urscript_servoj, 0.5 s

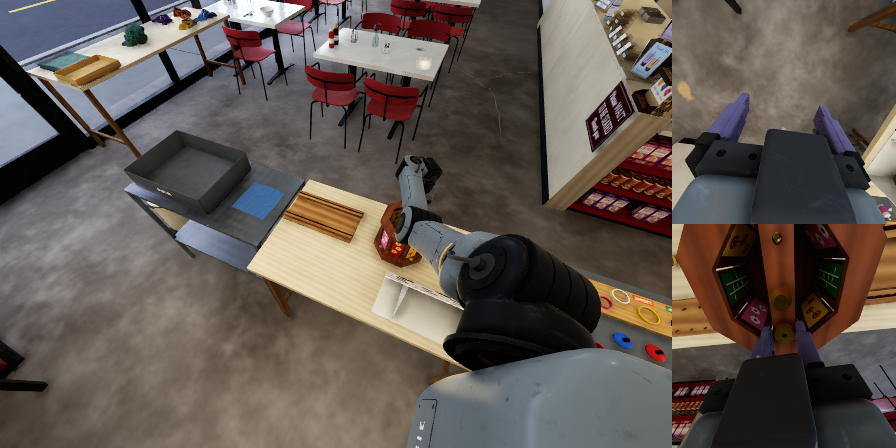R joints 23 35 75 44 65 -75 125, 162 -782 214, -1 0 -100, 100 7 -1, 33. L joints -27 16 -20 135 -4 -95 29, 277 169 290, 18 0 -98, 0 -100 0, 94. Torso joints 698. Base. Head -66 55. Camera 190 -66 1021, 24 -52 -82, -91 -41 0
servoj([0.3942, 0.6181, 1.3052, 0.7667, 1.1261, -1.3067, 2.1807]) # right
rq_move(165) # right
servoj([-0.4629, 0.2723, -0.3492, 2.3585, -0.0705, -1.6664, 0.5107]) # left
rq_move(0) # left
set_torso([0.698])
set_base([0.000, 0.000, 0.0000])
set_head([-1.1495, 0.9583])

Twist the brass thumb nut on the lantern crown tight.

servoj([0.2245, 0.5289, 1.2279, 0.9548, 0.7425, -1.5076, 1.5502]) # right
servoj([-0.4636, 0.2718, -0.3484, 2.3602, -0.0703, -1.6672, 0.5095]) # left
